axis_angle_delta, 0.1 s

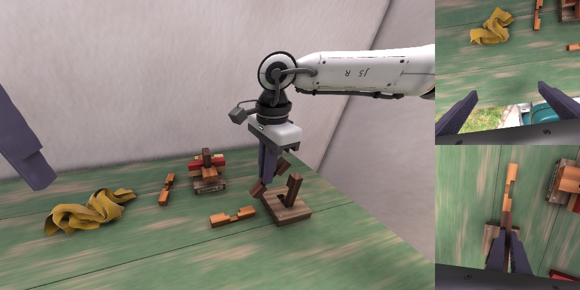R 416 -225 132, 0 -10 -100, 100 3 0, 11. L 340 220 283, 0 0 -100, 0 -100 0, 128. Base. Camera 158 -23 402, 84 -22 -49, -25 -97 0

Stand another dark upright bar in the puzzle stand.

right position: 2.5 -4.9 0.3; rotation: -1.00 -0.04 -0.04 18.4; gripper: 0.0
left position: 0.0 0.0 0.0; rotation: -0.90 0.37 -0.22 0.1
base: 0.0 0.0 0.0
